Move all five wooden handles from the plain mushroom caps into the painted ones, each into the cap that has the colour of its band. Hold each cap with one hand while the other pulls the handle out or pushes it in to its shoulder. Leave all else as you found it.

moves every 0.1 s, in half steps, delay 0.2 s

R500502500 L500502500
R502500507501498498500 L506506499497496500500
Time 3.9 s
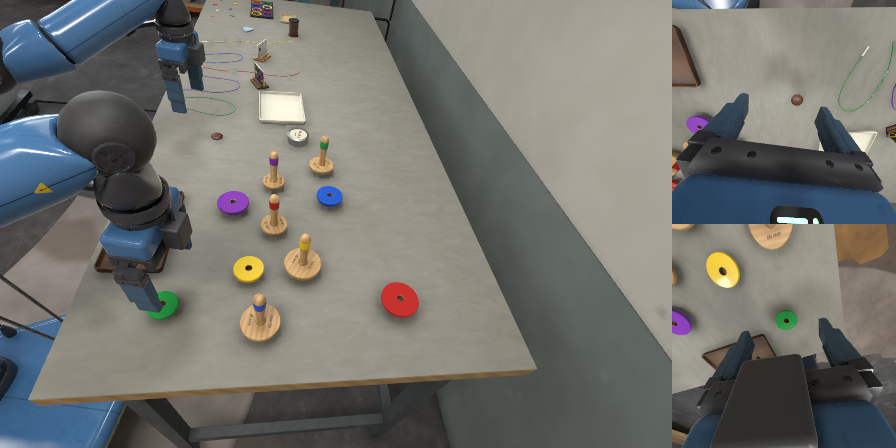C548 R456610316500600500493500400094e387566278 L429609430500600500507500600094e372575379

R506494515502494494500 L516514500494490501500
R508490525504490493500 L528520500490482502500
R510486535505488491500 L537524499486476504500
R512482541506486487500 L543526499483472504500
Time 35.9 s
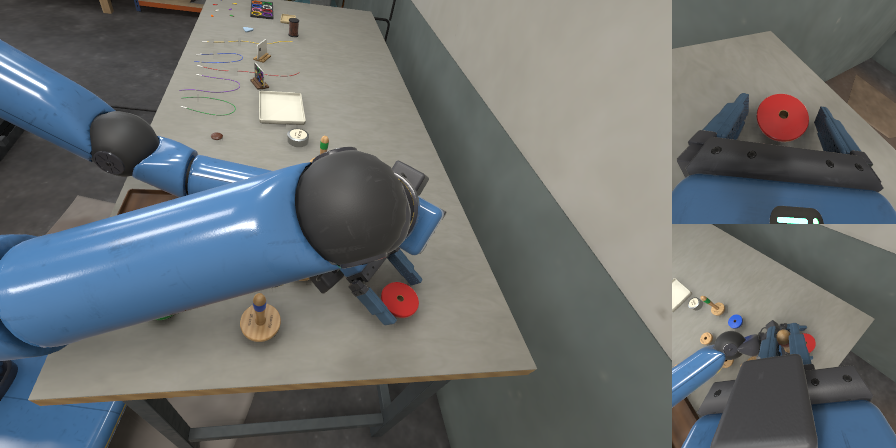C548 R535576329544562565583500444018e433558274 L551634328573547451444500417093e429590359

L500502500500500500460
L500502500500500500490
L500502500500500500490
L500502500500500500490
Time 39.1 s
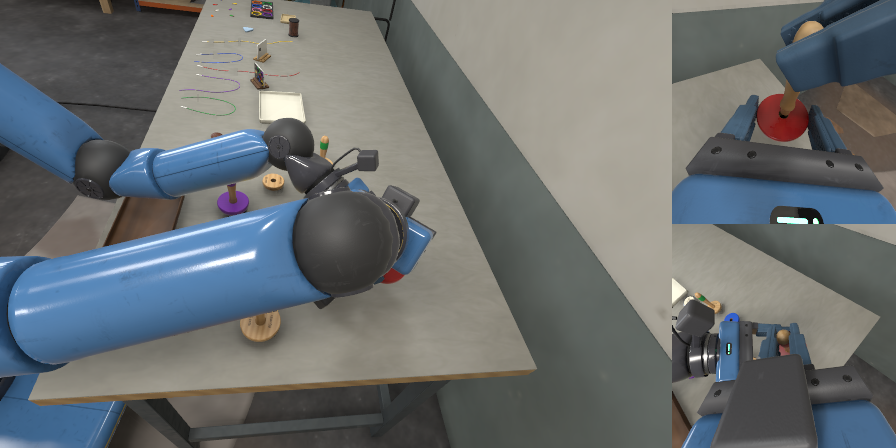C548 R535584329545560566583500444018e432563273 L536604325573547451444500417069e418604358

R500510500500508500500
R500510500500510500500
R498510499 L500498500
hold
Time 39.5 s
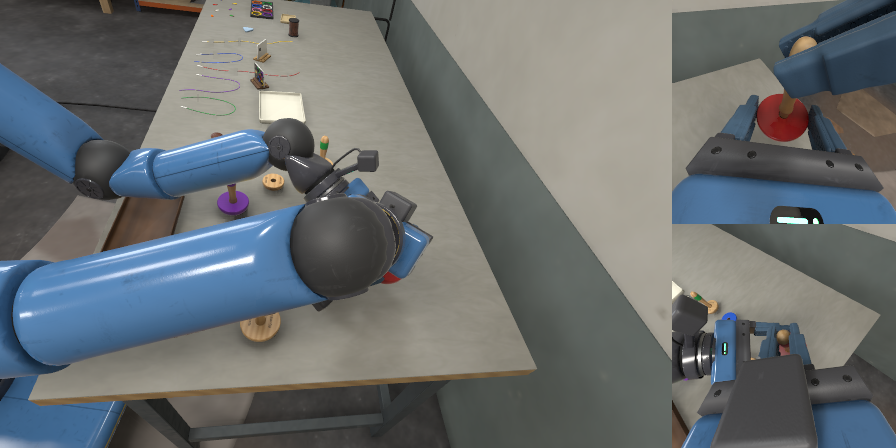C548 R535586329548560564580500440018e431566274 L536604325573547451444500417069e418604358

R498504499 L498498499498500499500
hold
R499506502500502500500
R500514500500510500500 L499498502
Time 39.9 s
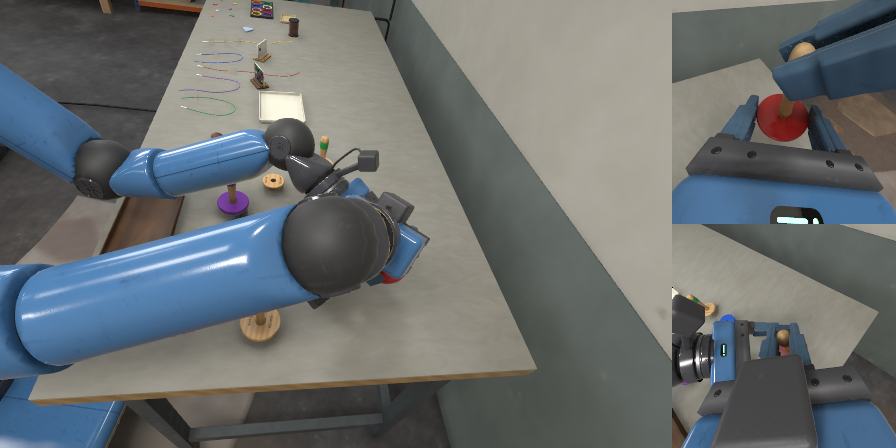C548 R535586329548560564580500440018e430567274 L536604325573547451444500417069e418604358

R500520500500514500500 L500496500
R498522499499504502500 L500492500
R497520500499490502500 L500492500
R497520500499484502500 L500490500
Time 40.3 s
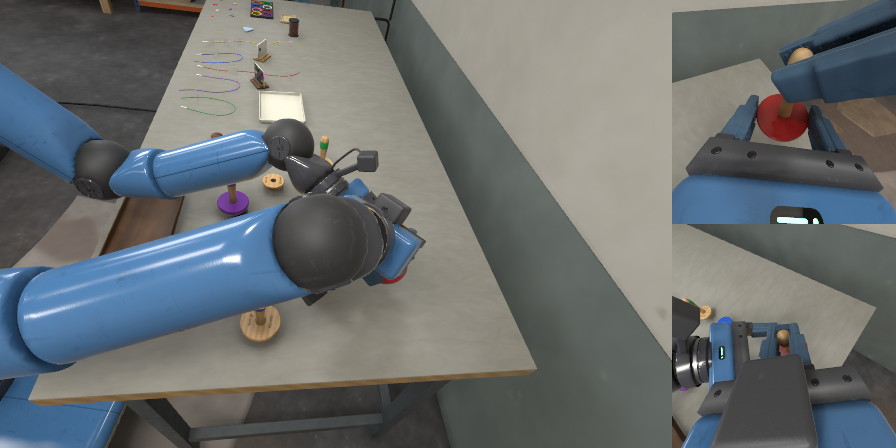C548 R535588329552560561576500435018e429571274 L536604325573547451444500417069e418604358

R496520499497484503500 L500488500
R496518499497496503500 L500488500
R497516500497510503500
R497516500497518503500
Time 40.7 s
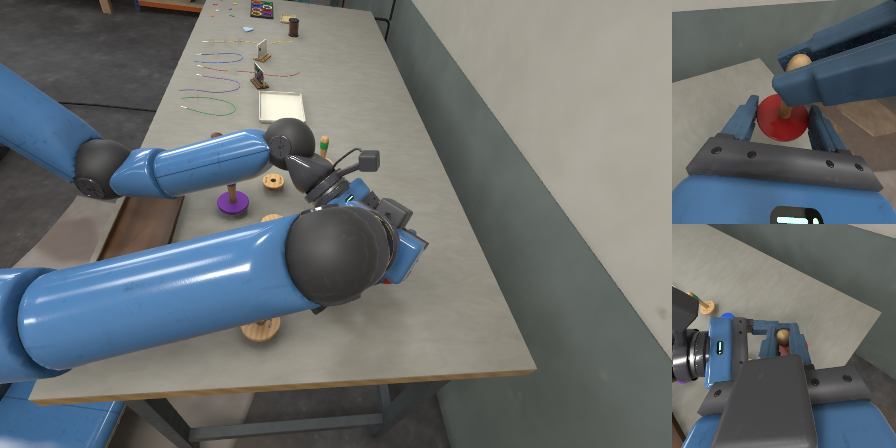C548 R536588329546559566582500443018e431566273 L536603325573548451444500417069e418604358

R497516500499518502500
R496518499500510503500
hold
hold
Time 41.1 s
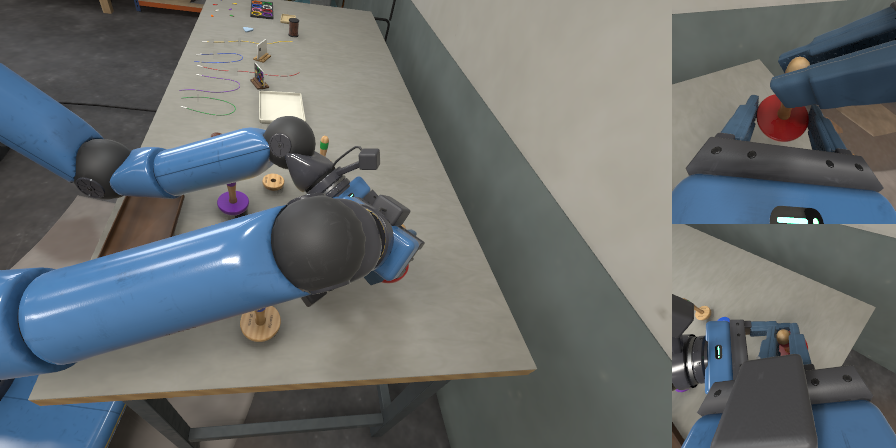C548 R536588329554559560575499434018e428572275 L536603325573547451444500417069e418604358

R497518500
hold
hold
R497514500 L497500500
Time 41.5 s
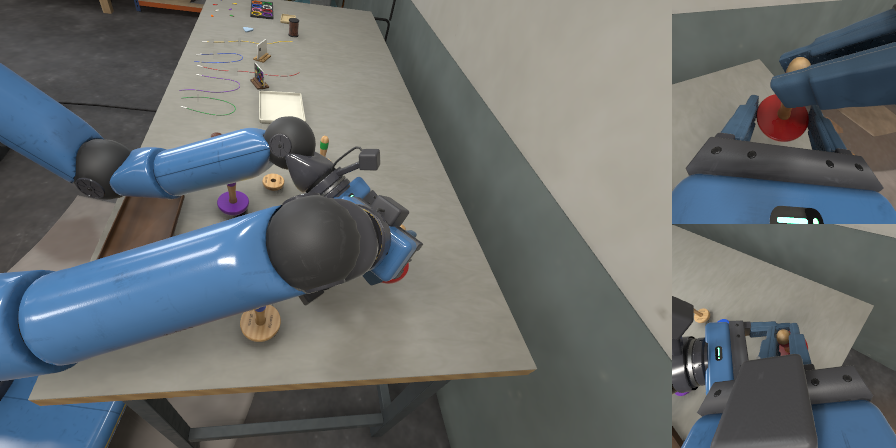C548 R536588328554559560575500434018e428572275 L536603325573547451444500417069e418603358

R497510500 L497504500
R499508502499502502500 L497506500
R499504502 L496508502
R499502502500500500500
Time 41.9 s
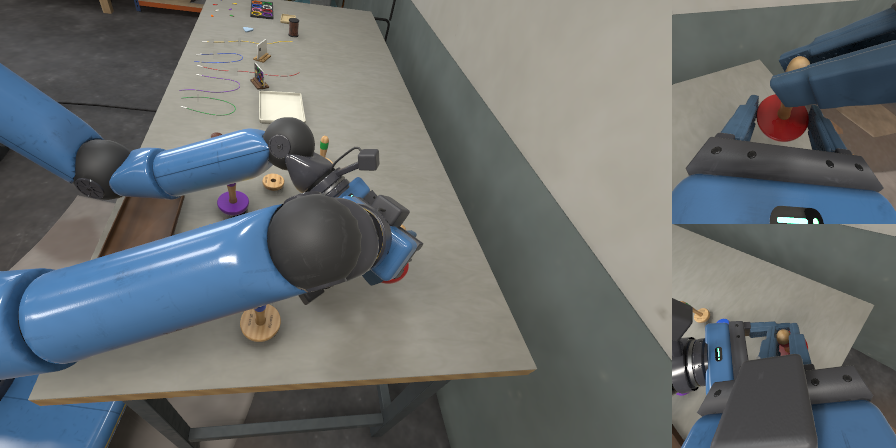C548 R536588329554560560574500433018e428572275 L536603325573547451444500417069e418604358

hold
hold
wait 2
R500500500500500500524
hold
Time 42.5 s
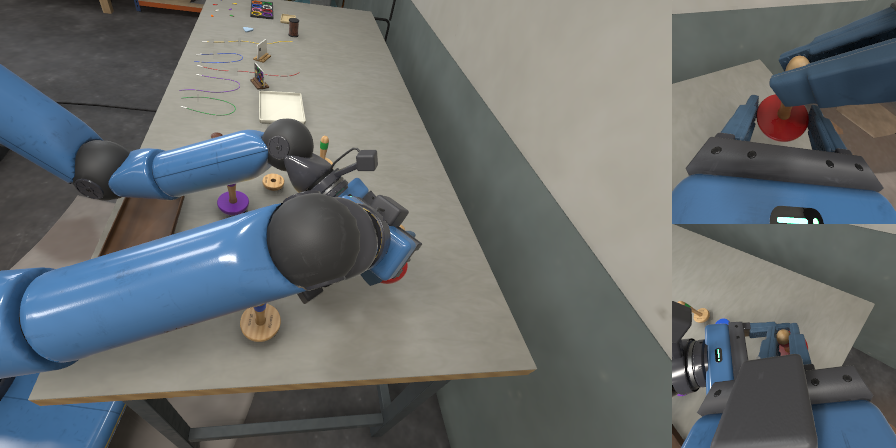C548 R536589329553560560574500433018e428572275 L536604325574546451444500417069e418604358

L500504500
hold
hold
hold
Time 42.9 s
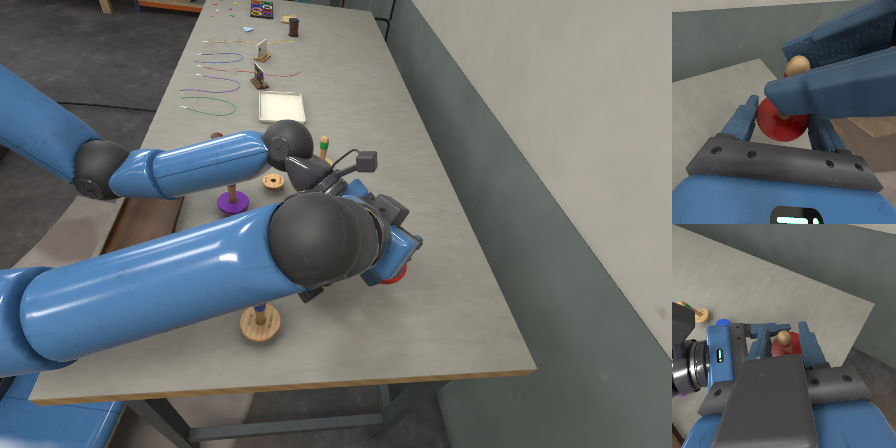C548 R536589329553560560574500433042e428572275 L536604325573547451444500417069e418604358

R498496496 L503508503
R496488492 L509524508
R495482491 L519542508
R493478489 L529554509500500503500
R492476491 L533556507
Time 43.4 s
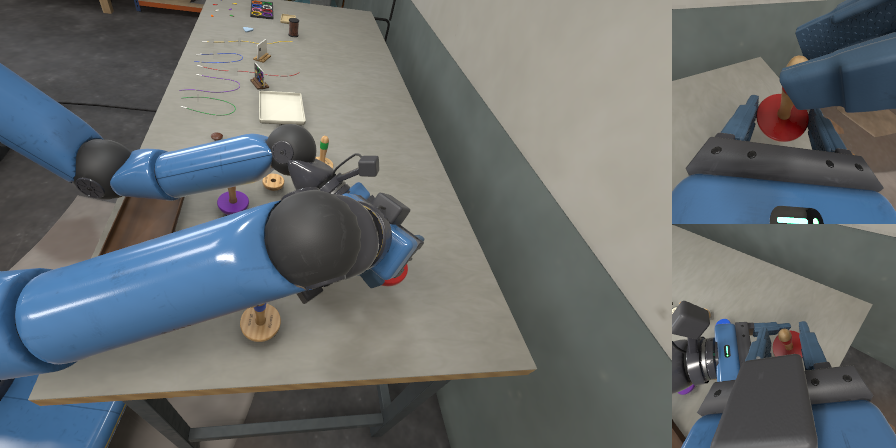C548 R535585327554560560574500433042e428572274 L539610327573547450444500417069e418604359

R491478492 L532554506500500500500
R492482494 L527550505
R492484494 L525542505
R493486496 L520538501
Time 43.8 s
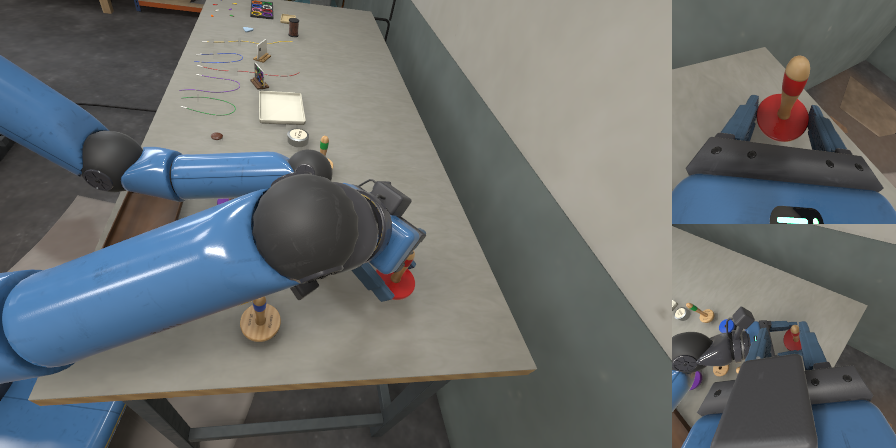C548 R533581326554560559574500433042e428573273 L545621328573547450444499417069e423599360

R493490496 L516534500
R495490496 L511532499
R495492496 L508528499
R497492497 L507524498
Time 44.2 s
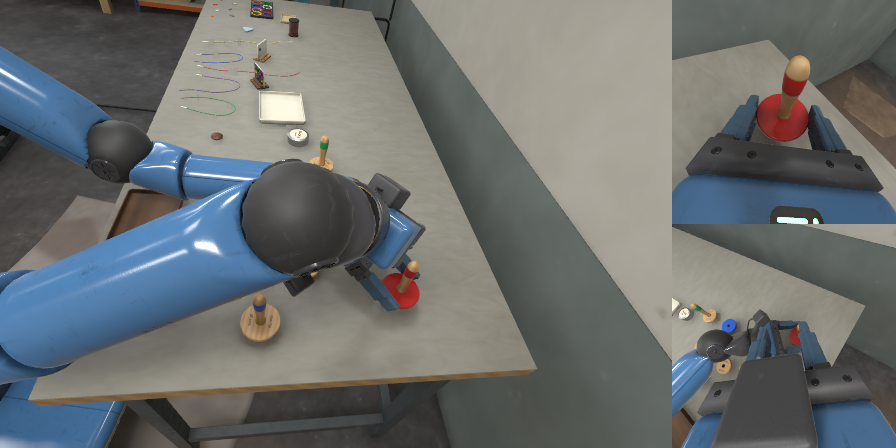C548 R532578325554560559574500433042e428573273 L549628328573547450444499417069e427594360

R497494497 L504520498
R497496497 L504516498
L501512498500500497500
R497500500 L501510498
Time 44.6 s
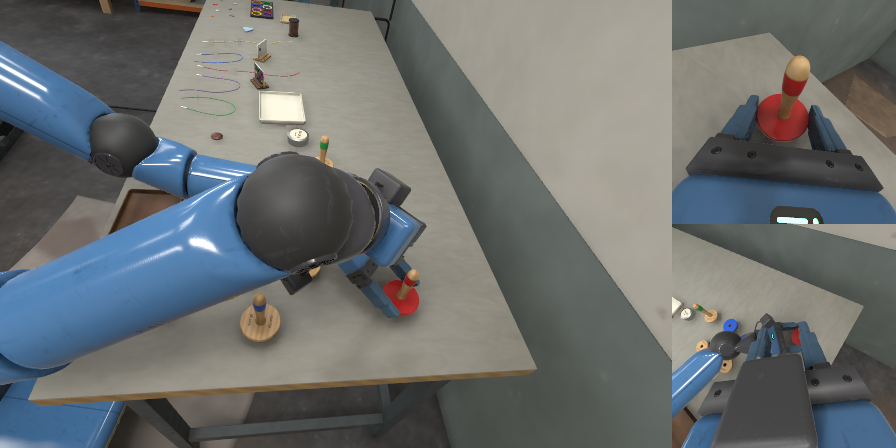C548 R532576324554560560574500433042e428573273 L550633328573547450444499417069e429590359

L500506500500500500500
hold
hold
L500502500500500500524
